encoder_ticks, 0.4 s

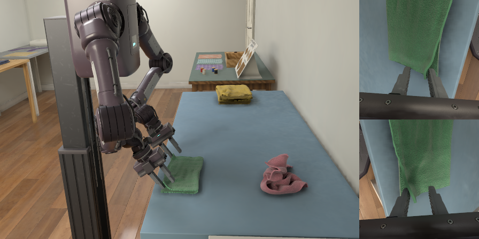R joints 20 40 -118 108 71 -57 -42, 234 -131 816, 57 -1 -82, 82 -2 57, 34. L joints 26 38 -123 107 69 -60 -38, 243 117 817, 57 -1 -82, -82 2 -57, 32. Torso joints 872. Base. Camera 378 -1250 1446, -8 94 -33, 100 7 -4
2276,2505,701,3273,2859,1400,1575,34,2341,2478,647,3268,2833,1365,1613,32,872,0,0,2048

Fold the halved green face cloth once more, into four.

2263,2516,697,3297,2857,1389,1570,37,2330,2487,645,3293,2829,1352,1608,35,872,0,0,2048
